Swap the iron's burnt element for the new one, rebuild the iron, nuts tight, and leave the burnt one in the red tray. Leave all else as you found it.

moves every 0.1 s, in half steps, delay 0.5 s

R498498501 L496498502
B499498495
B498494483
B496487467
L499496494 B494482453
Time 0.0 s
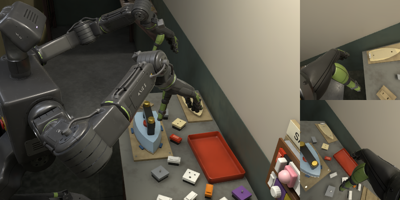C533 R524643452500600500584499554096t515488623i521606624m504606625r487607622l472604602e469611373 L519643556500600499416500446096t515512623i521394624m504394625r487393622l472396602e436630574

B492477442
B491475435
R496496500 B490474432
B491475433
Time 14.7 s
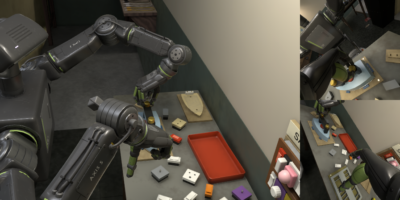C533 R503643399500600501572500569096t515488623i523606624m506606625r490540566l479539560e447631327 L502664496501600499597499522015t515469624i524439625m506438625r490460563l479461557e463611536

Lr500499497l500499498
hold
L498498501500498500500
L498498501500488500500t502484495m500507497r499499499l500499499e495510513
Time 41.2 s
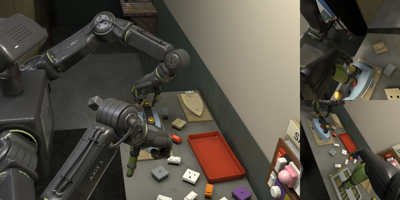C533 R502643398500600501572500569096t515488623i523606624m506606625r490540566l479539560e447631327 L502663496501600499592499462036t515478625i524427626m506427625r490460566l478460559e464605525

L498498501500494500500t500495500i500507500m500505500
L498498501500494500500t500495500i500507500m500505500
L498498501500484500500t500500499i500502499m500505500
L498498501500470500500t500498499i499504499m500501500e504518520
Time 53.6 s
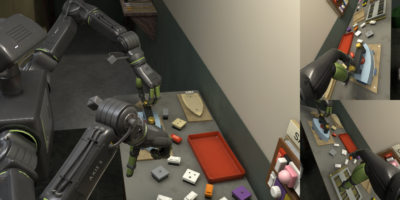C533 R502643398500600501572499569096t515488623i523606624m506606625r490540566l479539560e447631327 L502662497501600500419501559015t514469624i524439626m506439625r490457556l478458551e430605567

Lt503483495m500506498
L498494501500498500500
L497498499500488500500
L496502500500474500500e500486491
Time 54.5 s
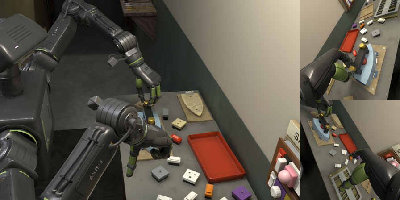C533 R502643399500600501572500569096t515488623i523606624m506606625r490540566l479539560e447631327 L502662497501600499411502546015t514469624i524440626m506439625r490457556l478458551e429604566

L496500502501404502500
L496500502503404501500e536458403
L499502503503404501500
L499500503501404502500
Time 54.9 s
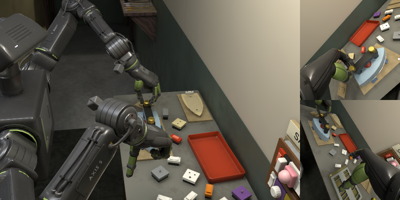C533 R502643398500600501572500569096t515488623i523606624m506606625r490540566l479539560e447631327 L502662497501600499400501499015t514469624i524440626m506439625r490457556l478458551e432598560

L498500501501404502500e552512435
L497500503501404502500e560534458
L497500503501404502500
L498500501499404503500
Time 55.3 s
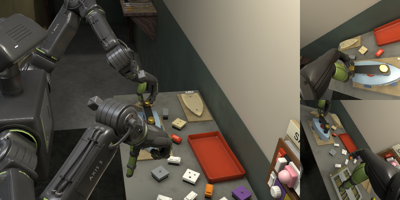C533 R502643398500600501572500569096t515488623i523606624m506606625r490540566l479539560e447631327 L502662496502600499432500427015t515469624i524440626m506439625r490457556l478458551e441587537

L498500501501406502500
L496500502501416502500
L498500501500426500500
L499498503500446500500e511510486
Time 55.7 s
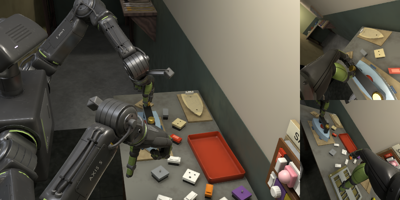C533 R502643398500600501572500569096t515488623i523606624m506606625r490540566l479539560e447631327 L502662496502600499498499400015t515469624i524440626m506439625r490457556l478458551e452591526

L497498503500466500500e500496480
L496494502500482500500
L498492501
L499494503
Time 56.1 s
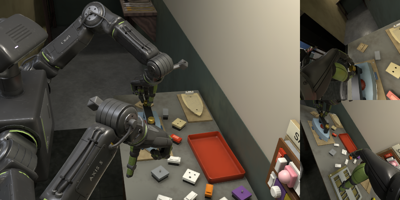C533 R502643398500600501572500569096t515488623i523606624m506606625r490540566l479539560e447631327 L502662496501600499559499419015t515469624i524440626m506439625r490457556l478458551e458596520

hold
hold
L498492501
L496488502
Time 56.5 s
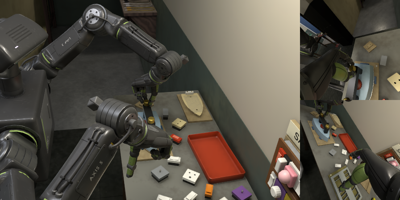C533 R502643398500600501572500569096t515488623i523606624m506606625r490540566l479539560e447631327 L502662496501600500572499431015t515469624i524440626m506439625r490457556l478458551e458596517

L496490502
hold
hold
hold
L506494499500510500500
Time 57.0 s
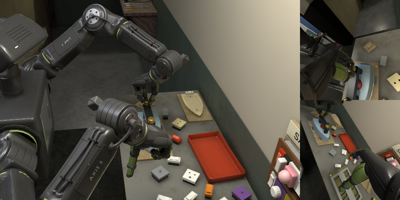C533 R502643398500600501572500569096t515488623i523606624m506606625r490540566l479539560e447631327 L502661496501600499572499430015t515469624i524440626m506439625r490457556l478458551e458595517

L514488498500524500500e499496487
L525484498497542499500e498494486
L537480495499562498500e496494486
L551486491499580498500e498496490
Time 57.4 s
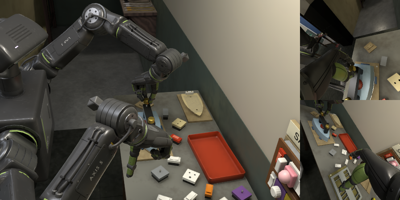C533 R502643398500600501572500569096t515488623i523606624m506606625r490540566l479539560e447631327 L502660496501600499572499430015t515469624i524440626m506439625r490457556l478458551e458595517

L561492489500594500500e498496501
L563498490500600500500e499502518
L563500490499602498500e503512542
L565500489499602498500e509526560
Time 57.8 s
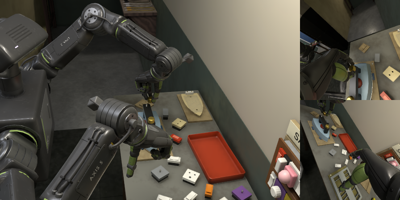C533 R502643398500600501572500569096t515488623i523606624m506606625r490540566l479539560e447631327 L506658495501600499553498415015t515469624i524440626m506439625r490457556l478458551e458595516

L565498489499602498500e508532564
L563502490499600498500e505532561
L561506491497596497500e503532557
L549524492497580497500
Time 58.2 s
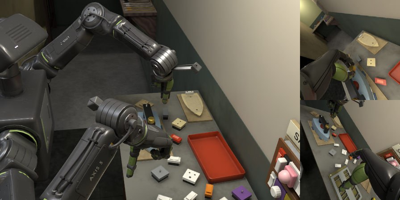C533 R502643398500600501572500569096t515488623i523606624m506606625r490540566l479539560e447631327 L521656492500600499476499403015t515469624i524440626m506439625r490457556l478458551e458595519

L537548495499560498500
L523576497499536498500
L510594498497518499500e517542514
L500596500
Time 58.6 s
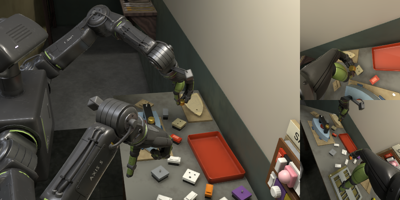C533 R502643398500600501572500569096t515488623i523606624m506606625r490540566l479539560e447631327 L536657490500600500416499446015t515469624i524440626m506439625r490457556l478458551e460602532

L496588502t502484495i498511496m500506497
L496564502
L496544502
L496528502
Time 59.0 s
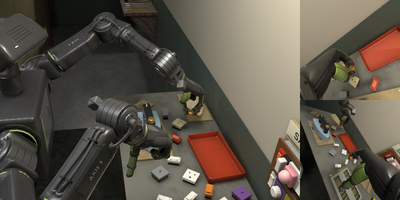C533 R503643398500600501572500569096t515488623i523606624m506606625r490540566l479539560e447631327 L542672489500600500403500474015t515469624i524440626m506439625r490457556l478458551e463612537

L497520503
L499508503
hold
hold
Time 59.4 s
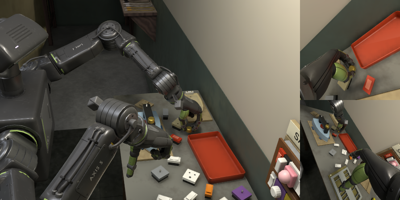C533 R502643398500600501572500569096t515488623i523606624m506606625r490540566l479539560e447631327 L542688489500600499403500475015t515470624i525440626m506439625r490457556l478458551e466619538

L498502501e500494496
R499500503 Le502492495
Re494490496 Le505492496
Re490486493 Le505488498
Re490484493 Le507486497
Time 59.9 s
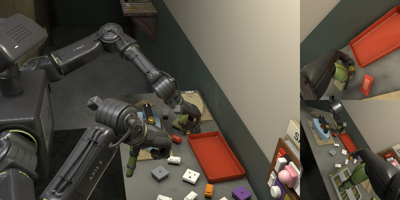C533 R502643398500600501572499569096t515488623i523606624m506606625r490540566l479539560e447631327 L542690489501600499403500475015t515470624i525440626m506440624r490457556l478458551e467620538

R496498502e491486495 Le505488498
Re494490496 L496500502e505490498
hold
hold
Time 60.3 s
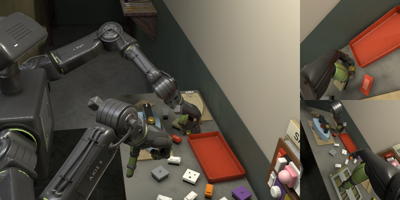C533 R503643398500600501572500569096t515488623i523606624m506606625r490540566l479539560e446629327 L542690489501600499403500475015t514470624i525441626m506440624r490457556l478458551e467618537

L498500501t504483495m500504498
hold
hold
L498498501t503485496i497509497
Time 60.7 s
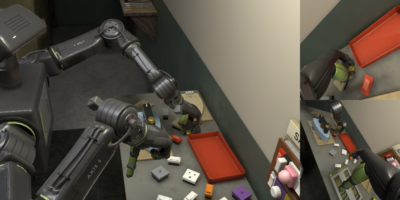C533 R502643398500600501572500569096t515488623i523606624m506606625r490540566l479539560e445627326 L542690489501600499403500475015t514470624i525441626m506440624r490457556l478458551e468616537

Lt501493499i499504499m500502500
L498496501t500501500i501500500m500499500
L498494501t500502500i501498500m500497500
L498484501t500504500i500496500m500495500
L498468501t500509499i499487499m500490500r500501502l500501501
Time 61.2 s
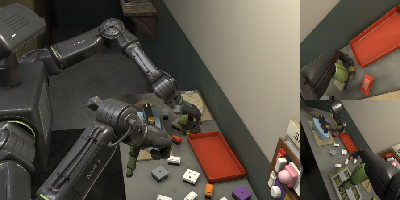C533 R502643398500600501572500569096t515488623i523606624m506606625r490540566l479539560e445627326 L542690489501600499403500475015t515470624i524441626m506439624r490457556l478458551e468615537

L498444501t500507500i499489500m500492501r500502506l501502505
L499424503t500503500i499493500r500501504l500502504
L499408503500502500500r500503504l501502504e481458502
L496400502500504500500t501499500r500502504l500501504e478456501
